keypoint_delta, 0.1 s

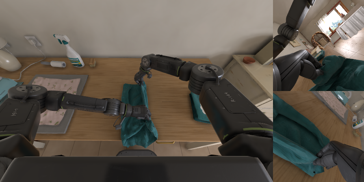R 36 552 453, 32 95 -3, -95 32 7, 0, tips 14 34 106, 19 45 106, 3 42 106, -10 38 102, -23 40 92. L 61 519 188, 50 86 0, -86 50 0, 0, tips 12 -32 104, 18 -42 106, 3 -40 106, -10 -38 102, -24 -40 92. Base. Head 0 54. Camera 1402, 0 82 58, 100 0 0

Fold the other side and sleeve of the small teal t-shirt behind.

R486505500509495499510497499t504540476i497477489m501488493r500500500l500500500 L475510498513493500512491501t506465479i497521489m501512493l500500500 B500500500
